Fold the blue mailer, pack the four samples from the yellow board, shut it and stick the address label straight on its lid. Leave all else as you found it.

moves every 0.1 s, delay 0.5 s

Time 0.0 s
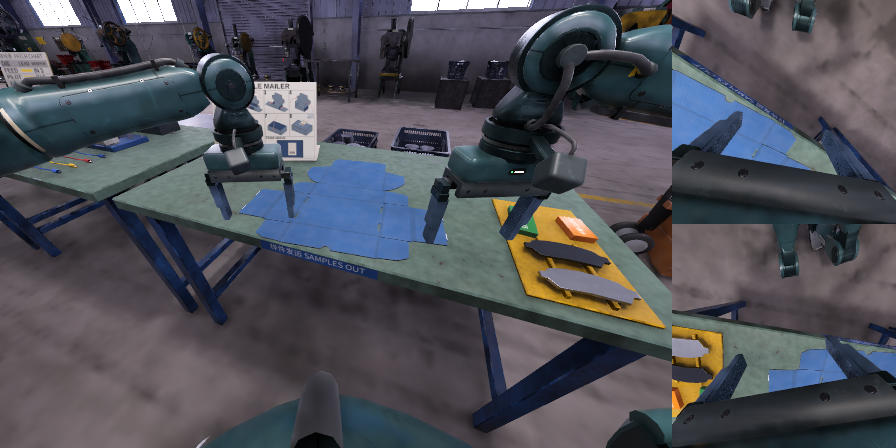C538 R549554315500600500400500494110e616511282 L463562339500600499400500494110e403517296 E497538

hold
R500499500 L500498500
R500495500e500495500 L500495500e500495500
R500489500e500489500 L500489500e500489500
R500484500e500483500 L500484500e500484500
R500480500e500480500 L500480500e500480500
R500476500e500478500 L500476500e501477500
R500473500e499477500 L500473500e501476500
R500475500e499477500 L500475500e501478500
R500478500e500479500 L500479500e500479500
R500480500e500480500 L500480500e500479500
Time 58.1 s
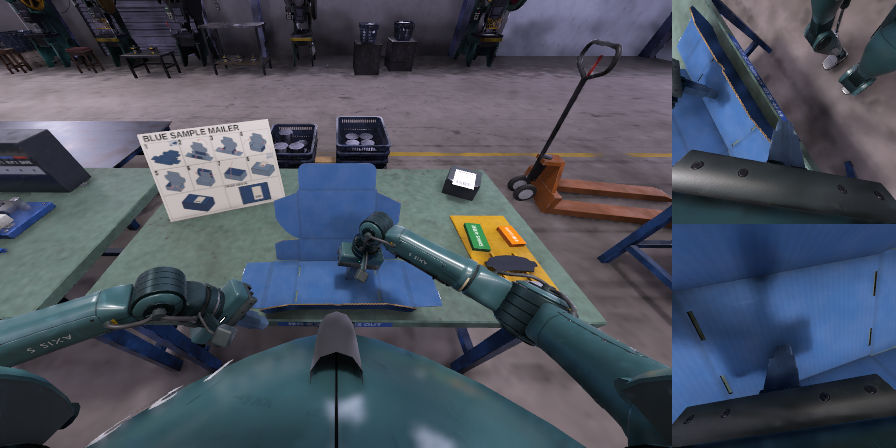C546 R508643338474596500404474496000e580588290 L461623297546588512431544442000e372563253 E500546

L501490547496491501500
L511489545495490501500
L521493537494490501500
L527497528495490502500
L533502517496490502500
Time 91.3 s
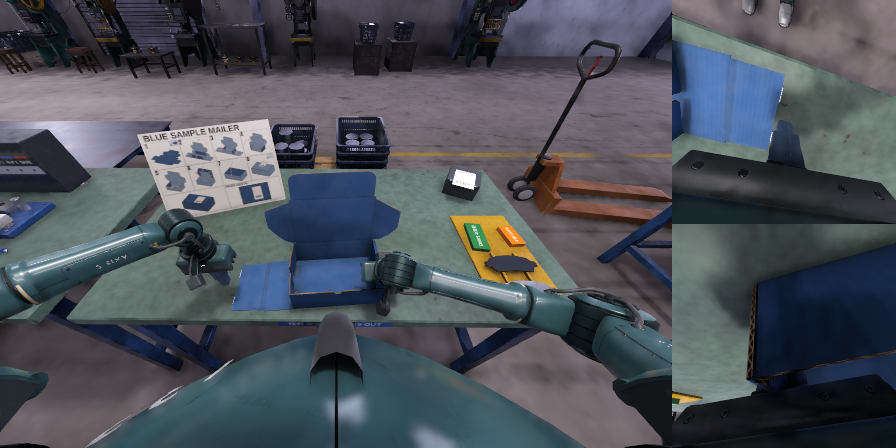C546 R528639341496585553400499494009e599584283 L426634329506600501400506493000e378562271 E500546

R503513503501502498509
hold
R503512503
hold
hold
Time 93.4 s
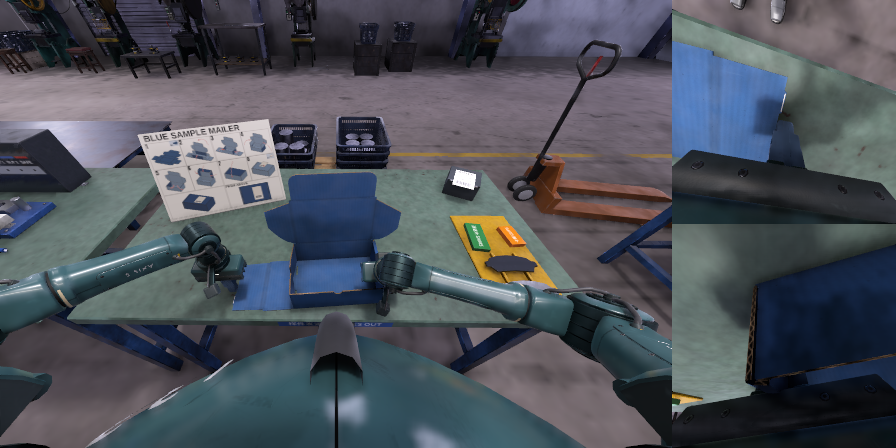C546 R528639341497585553400499495010e599584283 L428644329499600500400499493000e383567275 E500546

L526486502
L525492501
L521497501
L504504500500501494500
L483508500500500491500
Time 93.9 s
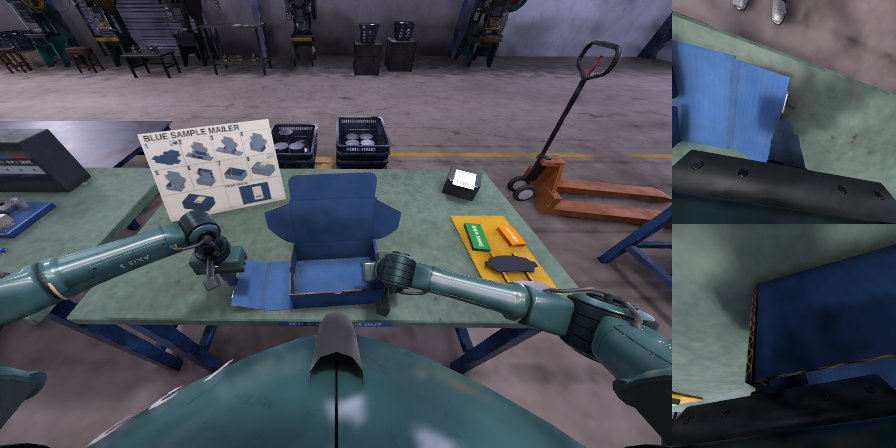C546 R528639341497585553400500495010e599584283 L431635329498600501400498492000e382565276 E500546

L470517499500500489500
L471527499501500488500
L479531500501500488500
L492529501501500488500
L507525502501500489500
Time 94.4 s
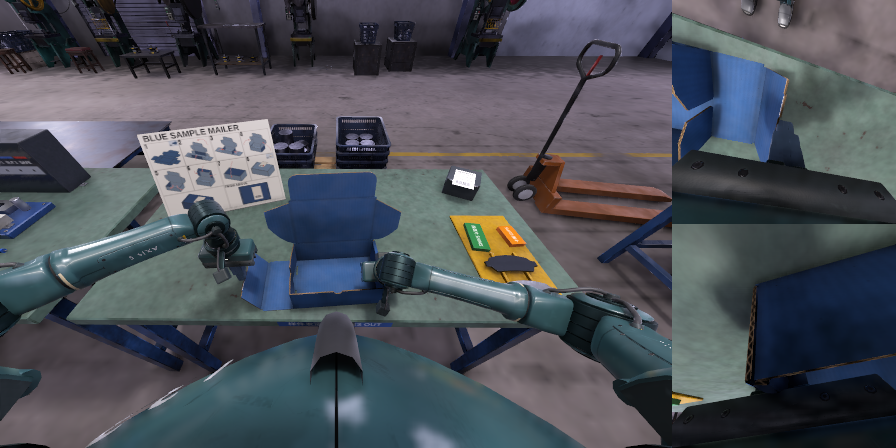C546 R528639341497585552400499495010e598584283 L437630329501600501400501493000e383565278 E500546

L517518503501500490500
L522499503
L527482503
L526466504500500499500
L527457502
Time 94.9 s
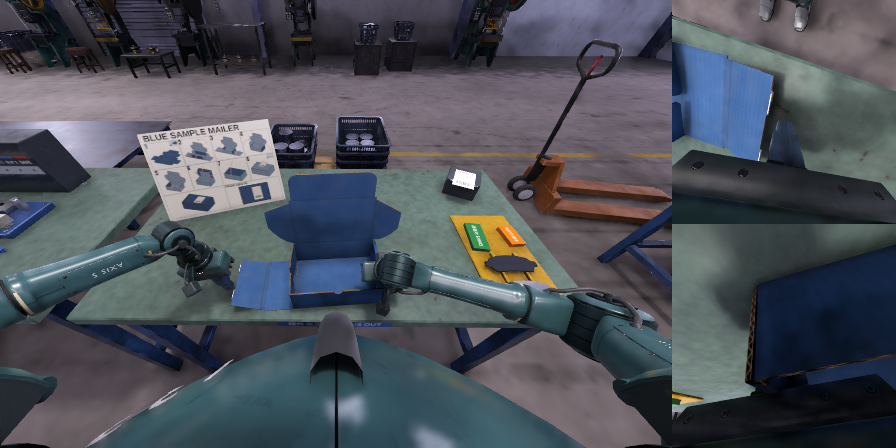C546 R528639341497585552400499495010e599584283 L426642329522598502403522493000e377564268 E500546

L528460503
L527466504
L517480503
L507493502
hold
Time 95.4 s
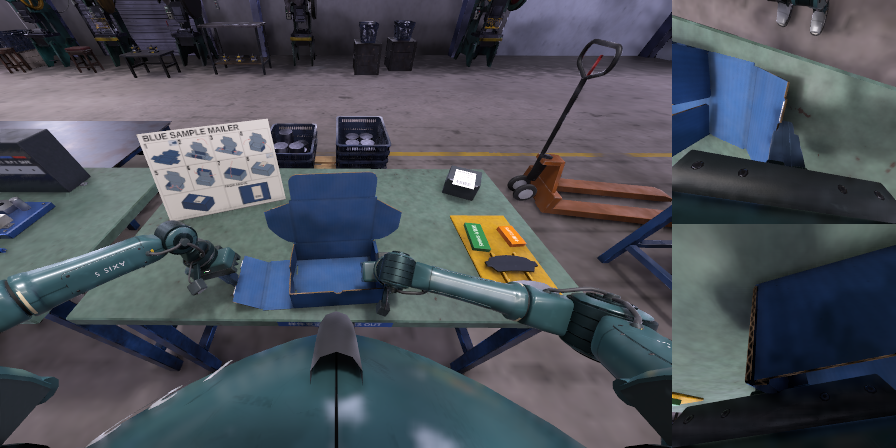C546 R528639341497585552400500495010e599584283 L435637329530595503405530493000e378564269 E500546

hold
hold
hold
L513489503504499502500
L527478505509499504500
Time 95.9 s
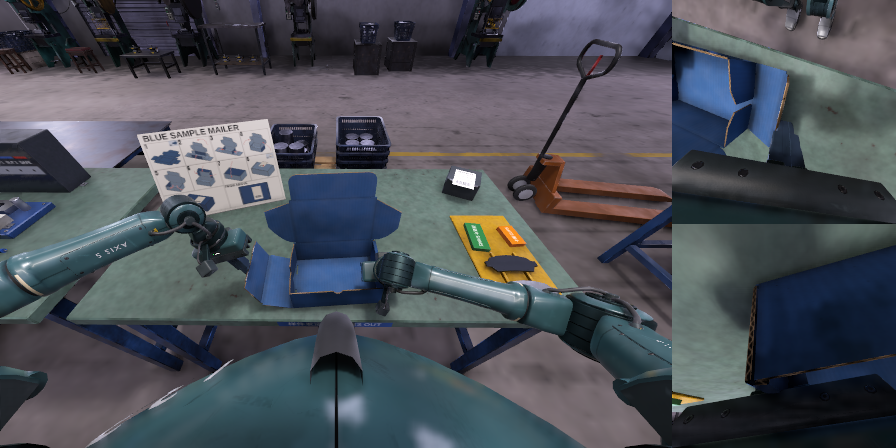C546 R528640341497585552400500495010e599584283 L445623330530595503405530493000e379563273 E500546

L536474507512498505500
L535480506511498506511
L534485507511498507500
L532491507511498509527
L529500507511498510500
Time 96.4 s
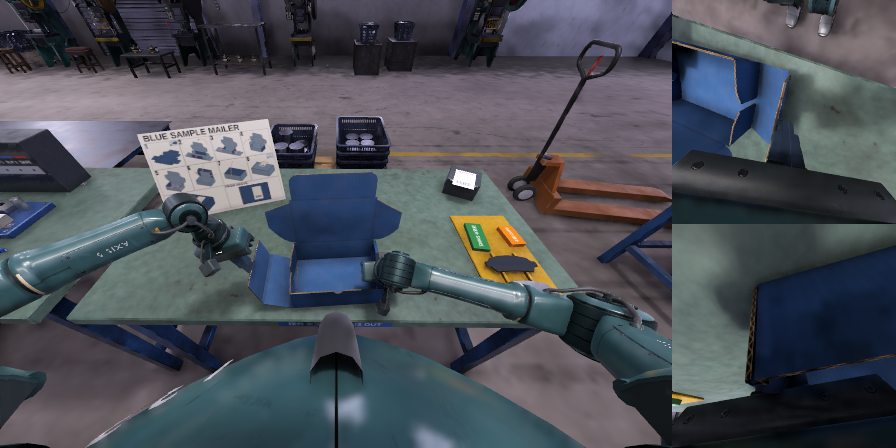C546 R529640341497585552400500495010e599584283 L449620331528596507404529494000e380563274 E500546

L527507507511498510526
L522514507511497510500
L516518506510497510525
L510522505506498508500
L506525505502499506513
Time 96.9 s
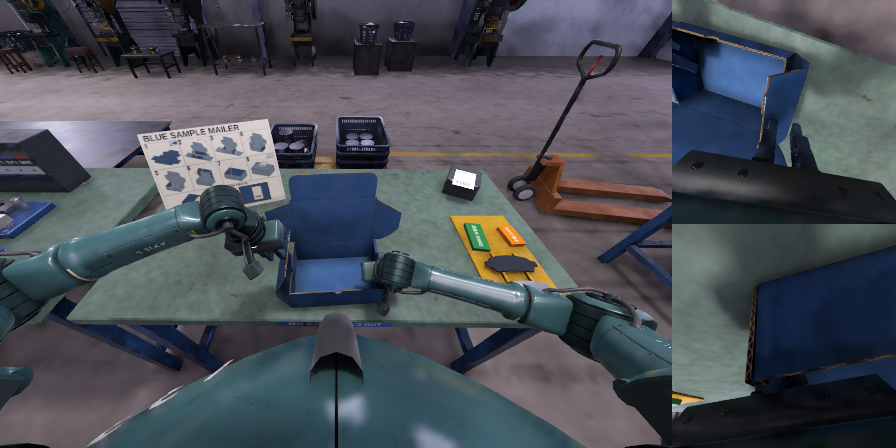C546 R528640341497585552400500495010e599584283 L466611333515595528402517495023e389565285 E500546

L502526504
L501525503499500501494
L499524502
L497524501500500500484
L495523501
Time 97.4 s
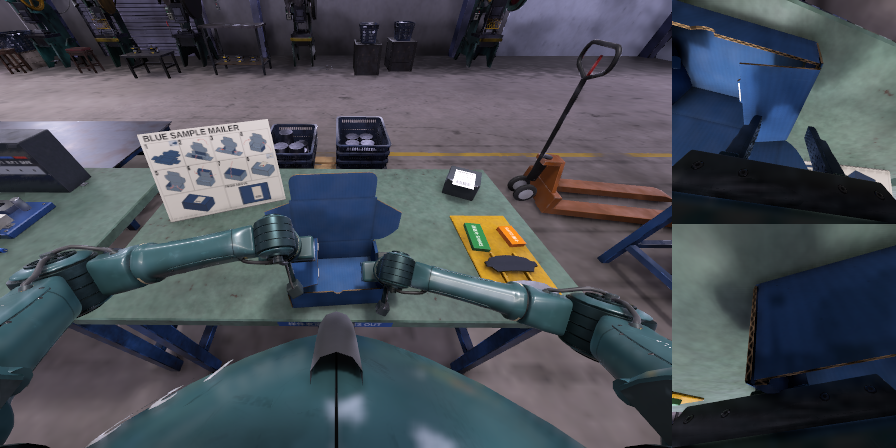C546 R528640341497585552400500495010e598584283 L475619336498590543400501493064e403572294 E500546

L494521501500500500480
L493519503503500500500
L491516505507500501481
L491512507509500501500
L490511508509500501490
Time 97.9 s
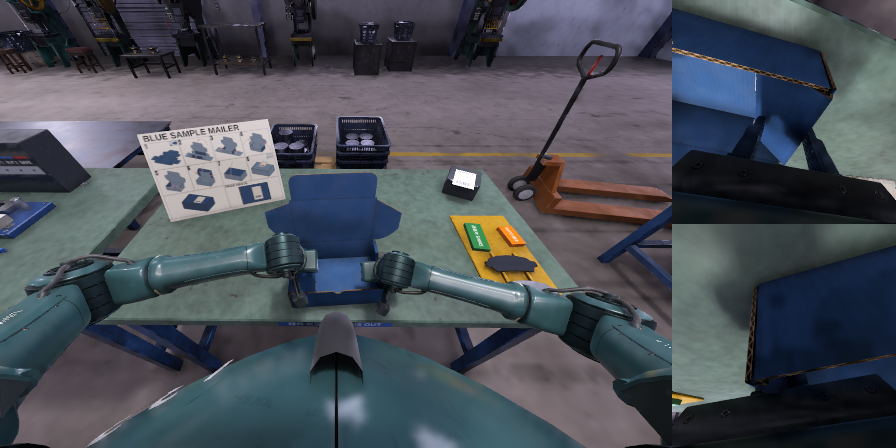C546 R528640341497585552400500495010e599584283 L474631336497590543400500493047e405576292 E500546

L492509508505499501480
L494506506
L495505506
L496505506501499501500
hold
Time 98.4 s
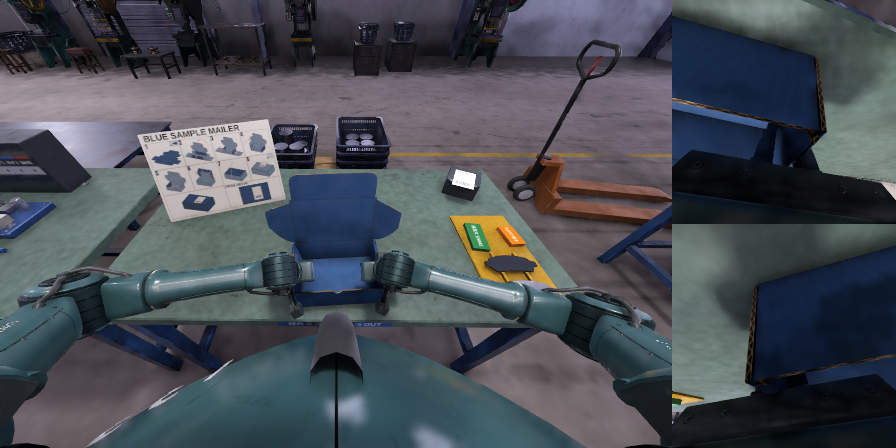C546 R528640341498585552400500496010e598584283 L472638338497585552400501493018e402578289 E500546

hold
L497507506
L497510506
L497512506
L496515506
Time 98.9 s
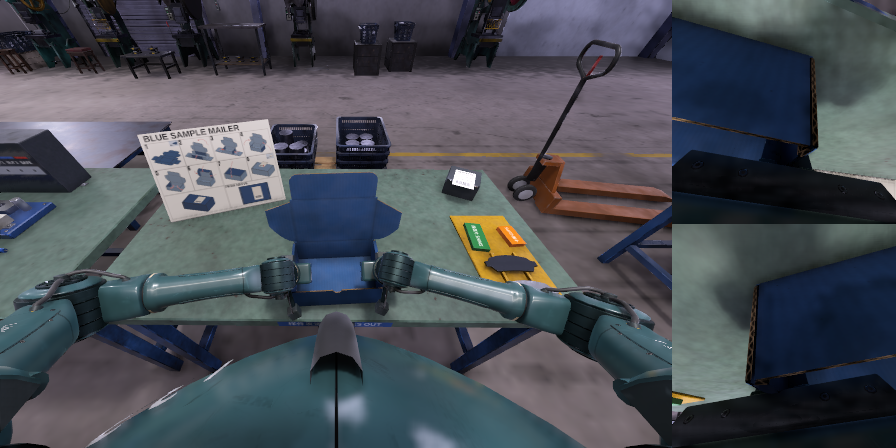C546 R528640341498585552400500496010e598584284 L470638338497584554400500494008e401579288 E500546

hold
hold
hold
L497516505501499500507
L497518505
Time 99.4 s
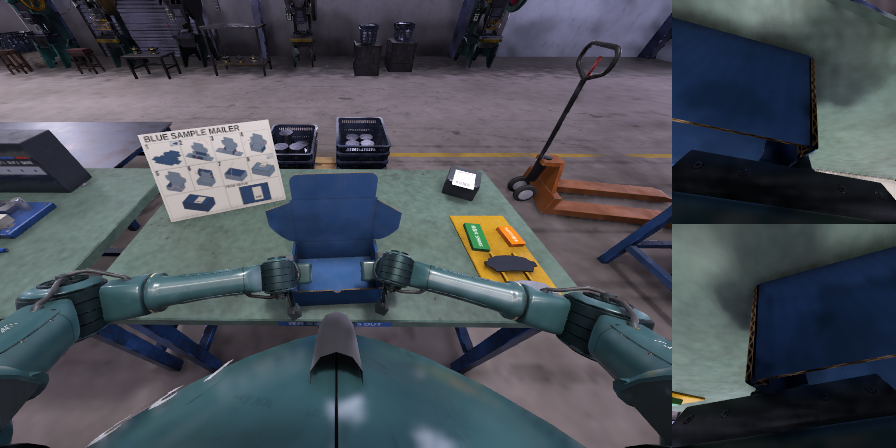C546 R528640342498585552400500496010e598584284 L470639339497584554400500494008e402579288 E500546

hold
L497516505
L497514505501499501507
hold
hold
